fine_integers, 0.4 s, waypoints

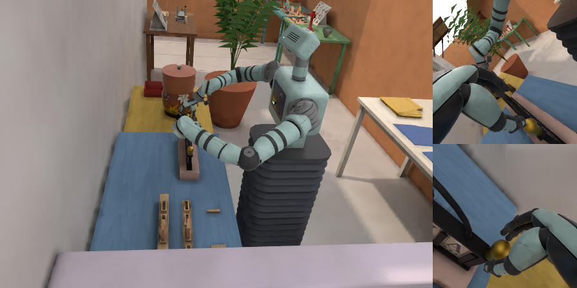R 470 -282 173, 0 0 -100, 100 -8 0, 46, tips 13 10 105, 17 69 105, 4 69 106. L 454 79 271, -12 -31 -94, 33 88 -34, 46, tips 13 -10 105, 18 -69 105, 3 -68 105. Base. Camera 595 1383 1113, -15 -82 -55, -99 12 9
47007,-28203,17262,23092,21289,-42,4641,1284,981,10490,1735,6889,10515,361,6876,10556,45404,7882,27130,-5353,-29820,5175,4561,1318,-1024,10460,1769,-6853,10496,319,-6835,10530,0,0,0

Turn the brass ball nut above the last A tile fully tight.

46124,-28170,21814,23095,21295,-38,4624,1288,1001,10497,1749,6888,10517,358,6863,10561,45399,7872,27131,-5351,-29820,5168,4546,1368,-985,10482,1771,-6875,10498,315,-6828,10533,0,-6,1
